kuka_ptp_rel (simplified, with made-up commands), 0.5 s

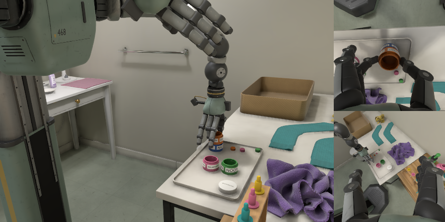R joints 88 75 -59 134 -64 8 -153, 498 -179 444, 50 56 -66, 68 -73 -10, 126, tips 0 -75 145, 23 74 147, 0 74 147, -23 74 147. L joints 90 36 -119 96 -61 -4 36, 519 215 61, 2 -1 -100, 39 92 0, 44, tips 0 31 144, 23 -80 145, 0 -30 146, -23 -80 145. Torso joints 808. Camera 584 -709 473, -24 91 -33, 97 24 -4

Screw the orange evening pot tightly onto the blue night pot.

R: PTP_REL {A1 0.08, A2 0.52, A3 -1.35, A4 0.40, A5 1.07, A6 -0.60, A7 -0.34}
L: PTP_REL {A1 2.30, A2 -1.61, A3 -5.11, A4 0.06, A5 4.00, A6 1.47, A7 -57.71}
L: GRIP(28.7)
SET_torso({t1 5.9})
